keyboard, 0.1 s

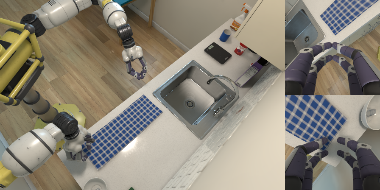R -277 1176 215, 6 98 -20, -15 -19 -97, 35, tips 30 -31 235, 29 30 235, -29 31 234, -29 -31 234. L 74 1138 777, 36 83 -43, -93 33 -14, 0, tips 30 10 235, 29 -14 235, -29 -11 236, -29 12 235. Camera 2160, 7 88 47, 100 -8 0

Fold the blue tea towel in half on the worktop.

R> d5 f1 s1 i2 e3 L> a4 r1 w4 k1 q3 j1 index 0 2 0
